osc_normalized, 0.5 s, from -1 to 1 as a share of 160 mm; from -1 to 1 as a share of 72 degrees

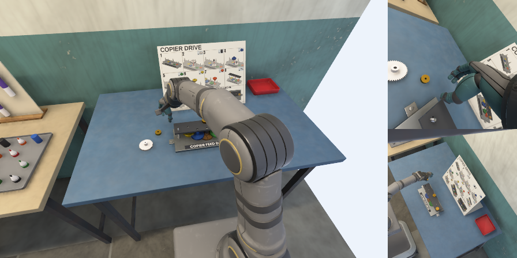R 549 170 99, 1 0 -100, 92 39 1, 35, tips 13 15 104, 20 63 106, 5 63 105. Base. Head -9 47. Camera 19 146 574, 68 -11 -73, -16 -99 0

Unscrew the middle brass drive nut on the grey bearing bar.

[-0.036, -0.299, 0.034, 0.005, 0.004, -0.498, 0.11, 0.000, 0.000, 0.000, 0.000, 0.000, 0.000, 0.000, 0.000, 0.000, 0.000, 0.000, 0.000, 0.000, 0.000]
